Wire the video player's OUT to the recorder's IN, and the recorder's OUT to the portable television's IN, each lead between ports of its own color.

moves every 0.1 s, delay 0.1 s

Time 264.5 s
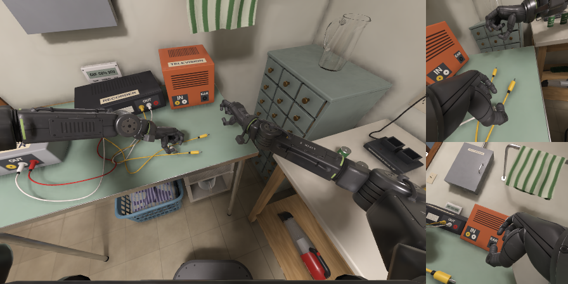C550 R509603372437561547482429568013t514521590i514558591m505537562r492534555l482533550e598590287 L468619343530593477441499419013t514479590i514443591m505463562r492466555l482467550e394546288 E500550

R514520494495507510500 L490498488501520499500
R511516495496506507500 L493499490500515499500
R508512496497504505500e499511489 L495500493500511499500
Re500504495
L499501498500503500500
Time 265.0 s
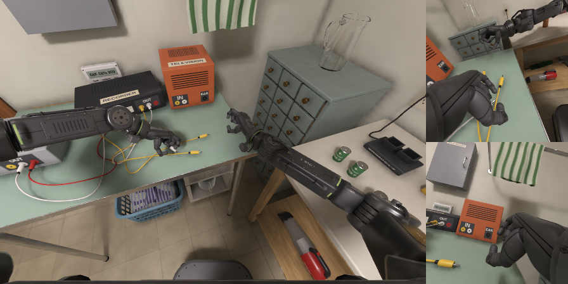C550 R514610370434556549498433574013t514521590i514558591m505537562r492534555l482533550e597600278 L464618339524592470422500437013t514479590i514443591m505463562r492466555l482467550e391553284 E500550

hold
hold
hold
B504498504
B514493514
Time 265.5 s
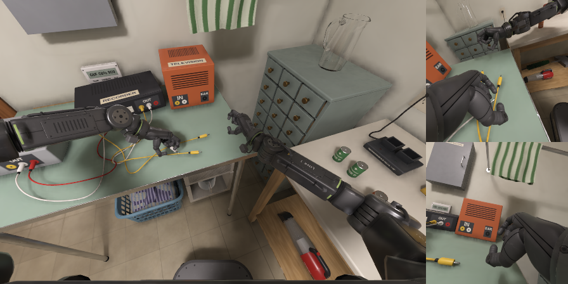C550 R515611370434556549499433575013t514521590i514558591m505537562r492534555l482533550e597600278 L463618338523592470420500439013t514479590i514443591m505463562r492466555l482467550e391553285 E500550

B527487526
L501502502 B538482535
B544479540
B544480540
B537483535
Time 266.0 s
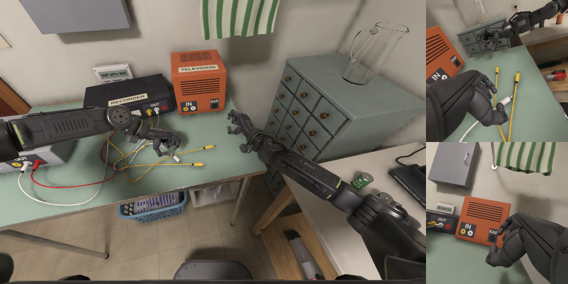C550 R515612369433556549499433575013t514521590i514558591m505537562r492534555l482533550e596600274 L463618338523592470420500439013t514479590i514443591m505463562r492466555l482467550e390553283 E500550

B526487525
R499499496 B513493513
hold
hold
hold
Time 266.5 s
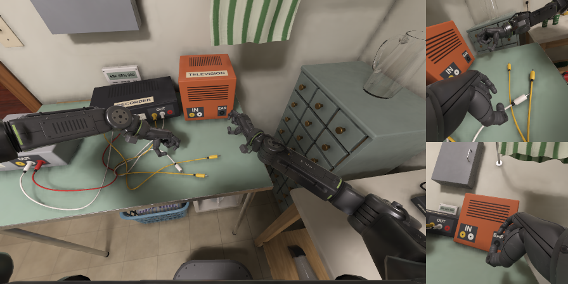C550 R515611369433556549499433574013t514521590i514558591m505537562r492534555l482533550e597600278 L463618338523592470420500439013t514479590i514443591m505463562r492466555l482467550e390553284 E500550

hold
hold
hold
hold
L503504495500499500500
